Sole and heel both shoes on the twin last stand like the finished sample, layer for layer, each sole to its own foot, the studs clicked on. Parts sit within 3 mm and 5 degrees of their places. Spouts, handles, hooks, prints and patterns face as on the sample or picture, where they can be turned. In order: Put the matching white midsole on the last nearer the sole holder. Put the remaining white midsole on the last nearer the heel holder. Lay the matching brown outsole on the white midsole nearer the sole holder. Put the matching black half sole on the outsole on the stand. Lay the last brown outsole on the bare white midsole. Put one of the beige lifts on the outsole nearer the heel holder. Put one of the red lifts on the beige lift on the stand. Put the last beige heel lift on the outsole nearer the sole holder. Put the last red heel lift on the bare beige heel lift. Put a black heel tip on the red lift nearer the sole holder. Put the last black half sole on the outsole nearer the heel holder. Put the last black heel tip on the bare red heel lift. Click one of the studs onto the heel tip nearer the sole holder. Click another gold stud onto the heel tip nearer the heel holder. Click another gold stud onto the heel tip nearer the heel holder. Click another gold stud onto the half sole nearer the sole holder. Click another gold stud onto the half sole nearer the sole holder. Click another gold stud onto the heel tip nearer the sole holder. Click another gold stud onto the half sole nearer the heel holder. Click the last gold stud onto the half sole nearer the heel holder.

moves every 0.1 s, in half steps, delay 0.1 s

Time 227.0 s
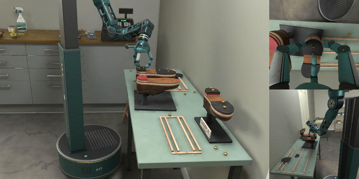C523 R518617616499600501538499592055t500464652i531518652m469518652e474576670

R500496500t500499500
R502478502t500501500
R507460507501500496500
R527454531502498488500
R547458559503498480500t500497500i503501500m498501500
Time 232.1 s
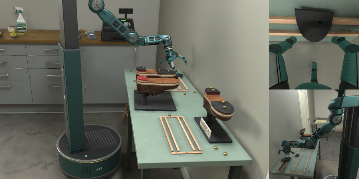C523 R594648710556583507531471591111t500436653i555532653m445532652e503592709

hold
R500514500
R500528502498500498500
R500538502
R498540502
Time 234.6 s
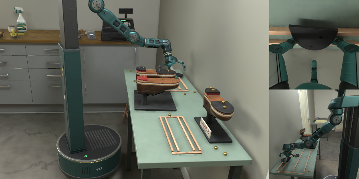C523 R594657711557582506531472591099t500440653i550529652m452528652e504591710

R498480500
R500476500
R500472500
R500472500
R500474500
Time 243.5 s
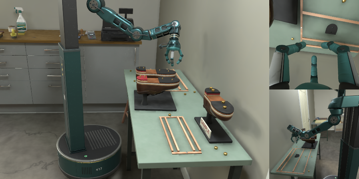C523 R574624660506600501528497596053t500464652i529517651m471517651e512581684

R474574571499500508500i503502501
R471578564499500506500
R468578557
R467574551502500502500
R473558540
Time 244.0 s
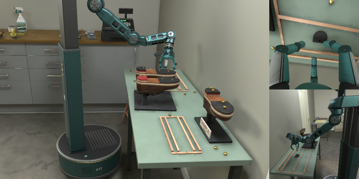C523 R567642675501600500527500596061t500461652i534519652m466519652e505590694

R481542527
R489522514
hold
hold
R500500498
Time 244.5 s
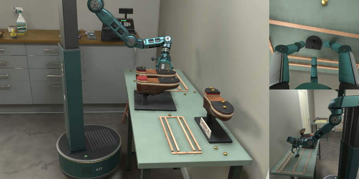C523 R562651682500600500527500596061t500461652i534519653m466519652e501595697

hold
R500510500
R500524500
R500534500
R500538498
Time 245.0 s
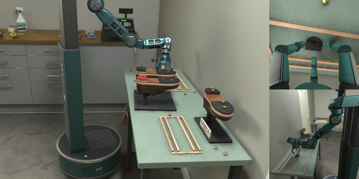C523 R562655682500600500527500596061t500461652i534519653m466519652e501595697

R500534498
R498526500
R500512500
hold
hold
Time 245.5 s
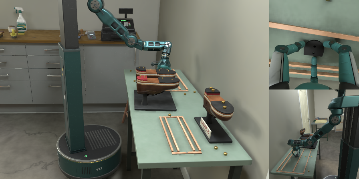C523 R562661681500600500527500596061t500461652i534519653m466519652e502595697

R500500500t500501500i498499500m502499500
Rt500507500i493496500m506496500
Rt500511500i490494500m510494500
Rt500511500i489494500m510494500
Rt500501500i498499499m502499500
Rt500501499i494497498m505497498
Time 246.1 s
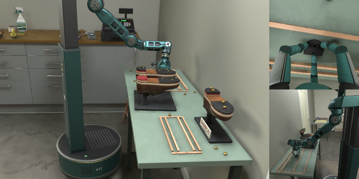C523 R563661682500600500527500596045t500471653i527515653m473516653e502595697

Rt500505498i490494496m510494496
Rt500507497i489494495m511494495
hold
R500498500
R500492500t500507498m511494496
R500486500
R500480500
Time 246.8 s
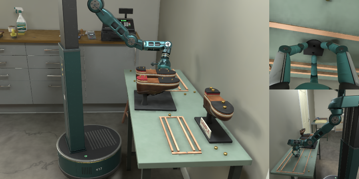C523 R562661681500600500527500596045t500470652i527515652m473516652e502595697

R500472500
R500468500
R500468500500500502500
R500472500
R500482502
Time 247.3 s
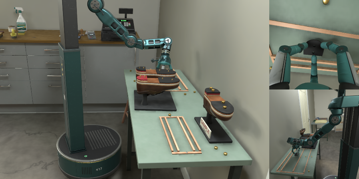C523 R562654681500600500527500596045t500470652i527515652m473516652e501595697

hold
hold
R500500500
R500496498
R503482492500496500500
R509462485500492500500
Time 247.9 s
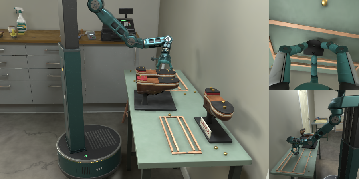C523 R562651682499600500527500596045t500470652i527515652m473516652e501595697

R516440466500490500500
R521426447500488500500
R521420433500490500500
R517420426500492500500
R509422420500494500500
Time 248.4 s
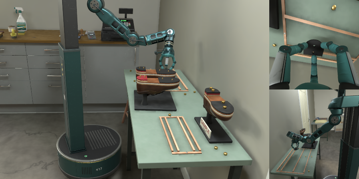C523 R566636671499600500519500598045t500470652i527515652m473516652e505591692

R504424417500496500500
R496430414500496500500
R491434411
R481442408
R473446406498502500500
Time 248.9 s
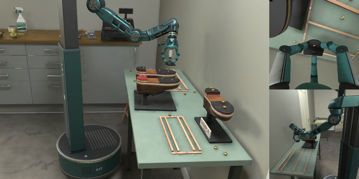C523 R567616649499600501514499599045t500470652i527515652m473516652e510583680

R463454405498504500500
R455462405500506500500
R449470406500506500500
R445478408500508500500
R438486408500508500500
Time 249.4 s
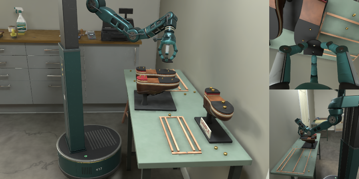C523 R557605624500600500518500598045t500470652i527515652m473516652e507579665

R434494410500510500500
R431502413498510500500
R429508413498510500500
R427512417500510500500
R427516419500512500500
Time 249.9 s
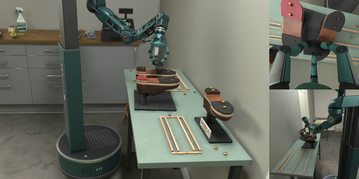C523 R541604602500600500525500597045t500470652i527515652m473516652e498580652

R428522421500512500500
R431524428498510500500
R445522444498508500500
R460516461500508502500
R479508478
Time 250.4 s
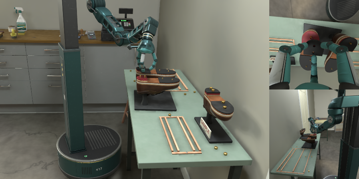C523 R521609581500600500535499594045t500470652i527515652m473516652e488581642

hold
hold
hold
hold
hold
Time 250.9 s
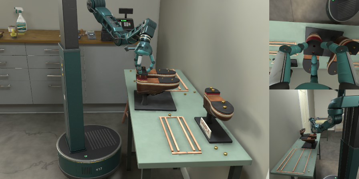C523 R519610578499600500537500593045t500470652i527515652m473516652e487580640

R500506502
R500514502498500498500
R500518502
R500516500
hold
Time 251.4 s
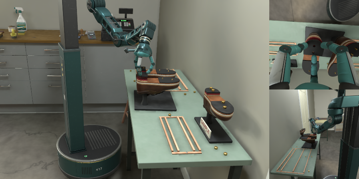C523 R519613578500600500537500593045t500470652i527515652m473516652e486582641

R500504500
hold
hold
R500506500
R500514500i489494496
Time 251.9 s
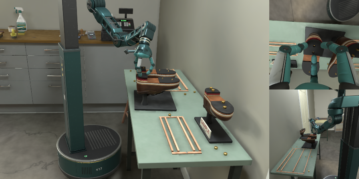C523 R519614578500600500537500593045t500470652i527515652m473516652e486583641

R500514500t500503499i493496498m507496498
R500508500502502500500t500496500i501501499m499501499
Rt500491500i507504500m494504500
R500500502500500500500t500490500i508504500m493504500
Rt500492501
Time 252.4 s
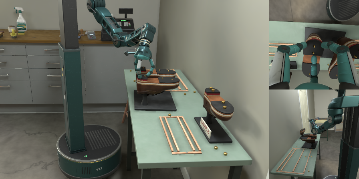C523 R519617578500600500538499592053t500465652i530517652m470517652e486583641

Rt500498501
R500498500
R500488500t500501500
R500474500
R500458500
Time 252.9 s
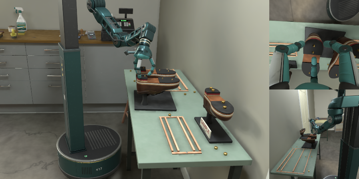C523 R519615578500600500538500593062t500461653i534520652m466520652e486583641

R500450500
R500452500
R498464500
R500480500
R500494500
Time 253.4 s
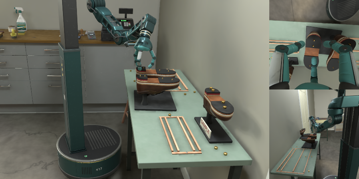C523 R519604578500600500538500593062t500461653i534520652m466520652e488578639

hold
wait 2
Rt500494502i505503502m494503502
Rt500479504i518510504m482511504
Rt500468502i531518502m469518502
Rt500464498i533519498m468519498
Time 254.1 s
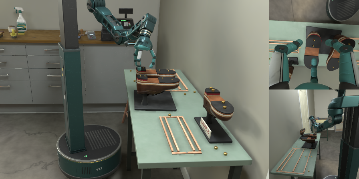C523 R519604578500600500538500593087t500447656i545526655m455526656e488578639

Rt500477496m477513496
Rt500486497
hold
hold
hold
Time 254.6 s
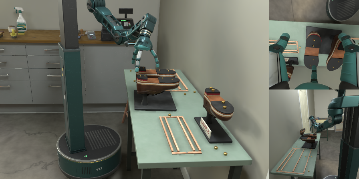C523 R519604578500600500538500593148t500416653i572542653m427542652e488578639

R500490500e500490500
R500476500e500476500
R500458500e500460500
R500448502e500452498
R500444502e502450498
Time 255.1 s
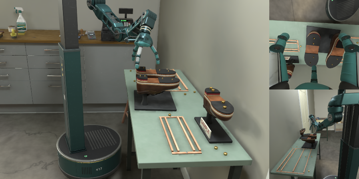C523 R519598578500600500538500593148t500415653i573542652m427542652e488573639

R500450500e500452498
R500454500e500454498
R500458500e500456500
R500460500e500458502
R500472500e498464502
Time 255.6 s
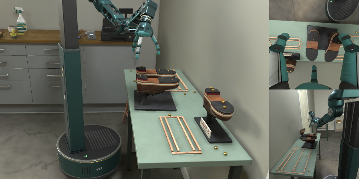C523 R519585578500600500538500593148t500415653i573542652m427542652e488561639

R500486500
hold
hold
hold
hold
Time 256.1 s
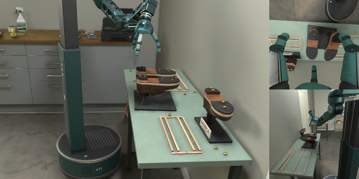C523 R519582578500600500538500593148t500415653i573542652m427542652e488556639

R496506522500494500500t500503500i498499500m503498500
R497514544500486500500t500509500i493496500m508496500
R496526570500476500500t500512500i490494500m511494500
R495532590500470500500t500511500i490494500m510494500
R493538604500468500500t500508500i490494500m510494500
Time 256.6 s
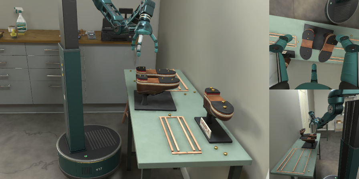C523 R518586589500600500526500597131t500426653i564537653m436537653e486564644

R492536606502468500500t500505500i490494500m510494500
R492538606502468500500t500505500i490494500m510494500
R492538606502470500500t500506500i490494500m510494500
R493538604500470500500t500507500i490494500m510494500
R493538604500472500500t500508500i490494500m510494500
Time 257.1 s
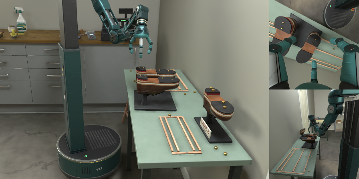C523 R516596617501600500497500600102t500436653i549528653m451528653e479582663

R490540606502472500500t500509500i490494499m510494498
R490540606502474500500t500509500i490494494m510494493
R490542606502474502500t500509500i490494489m510494489
R491542604502476502500t500509499i489494485m511494486
R491544602502478500500t500511495i490494489m510494490
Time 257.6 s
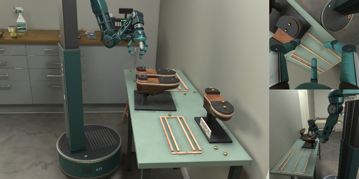C523 R514607644500600499473500596067t500449653i533519645m468519644e467594681

R489544602502478498500t500512490i490494494m509495494
R489546602502478500500t500511488i491495499m509495499
R489546602500478500500t500512489i491495500m509495500
R487546601500480500500t500510493i496497500m504498500
R487548601502480500500t500508496i496498499m504498499
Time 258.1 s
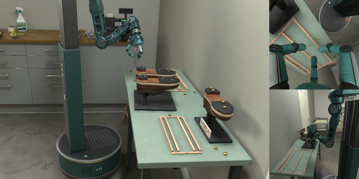C523 R511619672500600499454501589034t500468639i519511637m481511637e451598694

R487550599502482500500t500506499m502499500
R489550600502482498500t500505500i498499500m502499500
R487552599502482500500t500506500
R487554599502484500500t500506500
R488554597502484500500t500501499i498499499m502499499
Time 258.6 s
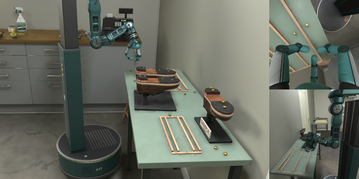C523 R508632698500600499440501580023t500478637i516509637m484509637e439599695

R488554595502484500500t500503498i495497497m505497497
R486556597502484500500t500500499i499499499m501499499
R486558597502486500500t500504499i496498498m504498498
R486556593502486500500t500501502i503502502m497502502
R490552585502488500500
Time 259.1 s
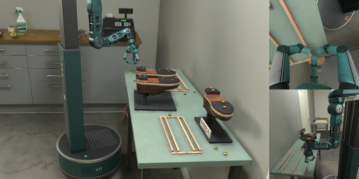C523 R504647723500600499429501571015t500482635i513507635m487507635e439599695

R491542567502490500500t500499501
R494528548504492501500
R496514524
R499504508
hold
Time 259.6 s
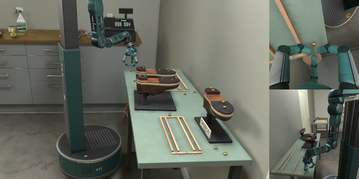C523 R502655737500600500424500565020t500481637i516509637m484509637e444599700

hold
R502512498
R502526498498500498500
R500538498
R500540500
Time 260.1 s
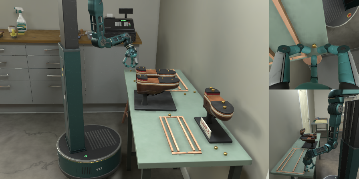C523 R502659737500600500424500565021t500481637i516509637m484509637e444599700

R500534500
R500524500
R500512500
R500504500
hold
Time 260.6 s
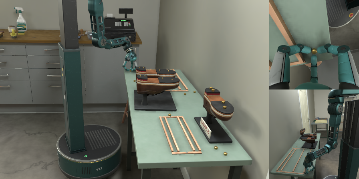C523 R502666737501600500424501565021t500481637i516509637m484509637e444599700

Rt500503500i497498500m503499500
Rt500506500i495497500m504497500
hold
Rt500505500i495497500m505497500
Rt500504500i495497500m505497500
Rt500499500i499500500m502499500
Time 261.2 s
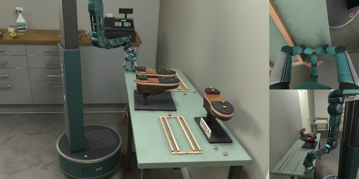C523 R502665737501600500424501565010t500487637i511507637m488507637e444599700

Rt500501498i497498497m503498497
Rt500503497i495497495m505497495
Rt500502498i496498497m503498497
R500496498
R500488500
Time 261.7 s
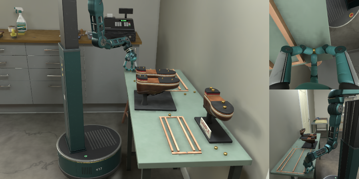C523 R502665737501600500424501565009t500487636i511506637m489507637e444599700

R500484500
R500482500
R500478500
R500474500
R500474500
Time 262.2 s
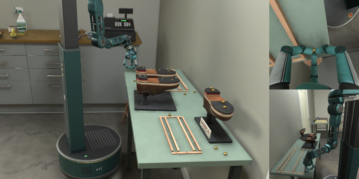C523 R502660736501600500424501565009t500487636i511506637m489507637e444599700

R500478500m504498497
R500486500
Ri496498497
hold
hold
R504484490500506500500t500507496i490494493m509495493
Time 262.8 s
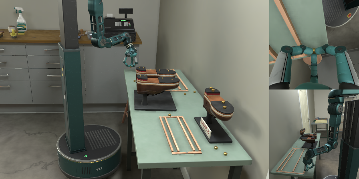C523 R502657736501600500424501565009t500487636i511506637m489507637e443599699

R506466477500512500500t500510493i486492488m514492489
R508450453500518500500t500511492i485491487m515492488
R512444431500520502500m515491487
R514442415500522502500i484491486
R516446407500522500500t500512491i483490485m516491486
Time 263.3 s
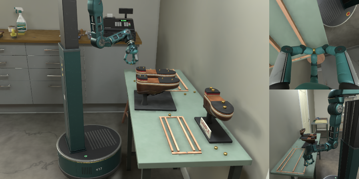C523 R503649730501600500431500572009t500487636i511506637m489507637e442599698

R518448408498520500500m517490486
R518450408498520500500t500513490i482490484m517490485
R518450406498522500500m518490484
R516452403498522500500t500514489i481489483m519489483
R519454402498520500500
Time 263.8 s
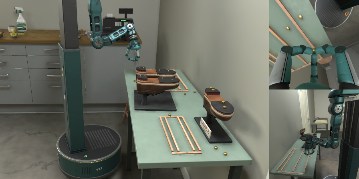C523 R508633703500600501448500585009t500487636i511506637m489507637e441599696

R519456402498520500500t500515488i480489481m520489482
R519456402498522500500
R519458402498524502500t500516487i479488480m521488480
R521462402498524502500
R519464400500524500500i478487478m522488479
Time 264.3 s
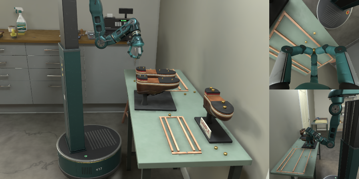C523 R512622677500600500466500594009t500487636i511506637m489507637e450599695

R519466398500526500500t500517486i477487478
R520468396498528500500m523487478
R518474395498528500500t500518485i476487476m523487477
R518478395498528500500
R518484394498530500500t500519484i475486475m524486476
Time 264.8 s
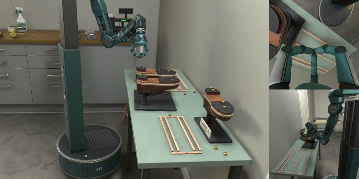C523 R517613650500600501489499599009t500487636i511506637m489507637e466595686

R518490395498530500500i475486474m525486475
R515500397498530500500
R514506405498530500500t500520482i474485472m525486473
R511508425498524500500m526485472
R506508450498516500500
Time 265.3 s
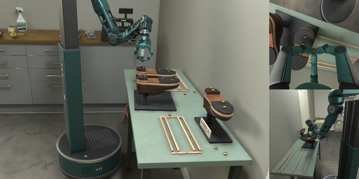C523 R521612625500600501514499599009t500487637i511506637m489507637e477587671

R504506476498508500500
hold
hold
hold
R500500500
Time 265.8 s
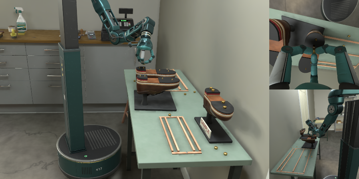C523 R522613616500600500524500597009t500488637i511506637m489507637e479584668

hold
R500504500
R500512500
R500518500
R500520500
R500520500
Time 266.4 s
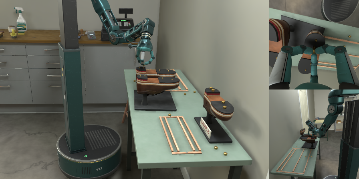C523 R522615615500600500524500597009t500488637i511506637m489507637e478585668

R500520500
R500520500
R500520502
R500528502
R500534500
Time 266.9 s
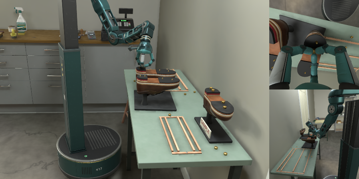C523 R523619615501600499524501597009t500488636i511507637m489507637e477586669

R500536500
R500536500
hold
hold
R500520500
R500508500
